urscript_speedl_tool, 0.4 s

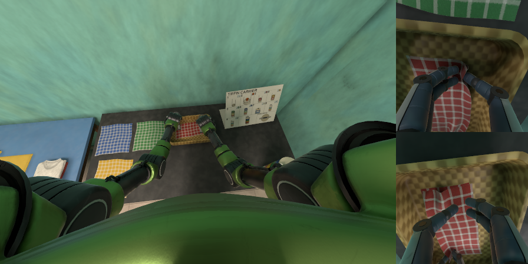R 31 913 465, 0 100 0, 10 0 -100, 13, tips 0 -15 145, 12 14 146, -12 14 147. L -157 936 501, 0 100 0, -10 0 99, 7, tips 0 11 144, 12 -14 145, -12 -13 145. Base. Camera 962, 0 90 43, 100 0 0

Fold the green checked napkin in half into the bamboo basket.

speedl(in_tool([0.000, 0.000, 0.000, 0.00, 0.00, 0.00]), a=5) # right
rq_move(228) # right
set_thumb([0.000, 0.000, 0.000]) # right
set_index([0.000, 0.000, 0.000]) # right
set_middle([0.000, 0.000, 0.000]) # right
speedl(in_tool([0.000, 0.000, 0.000, 0.00, 0.00, 0.00]), a=5) # left
rq_move(197) # left
set_thumb([0.000, 0.007, 0.000]) # left
set_index([0.000, -0.006, 0.000]) # left
set_middle([0.000, -0.003, -0.001]) # left
set_base([0.000, 0.000, 0.000])
